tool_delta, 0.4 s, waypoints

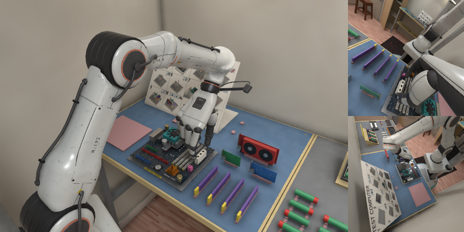R 70 587 673, 1 100 0, -62 0 -78, 38, tips 21 25 177, 21 108 178, 9 62 105, -14 57 94, -30 56 84. Base. Camera 667, -2 56 83, 100 4 0

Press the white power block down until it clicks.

R499499500500499500487t500510500i500491500m500500500r500500500l500500500 B500500500
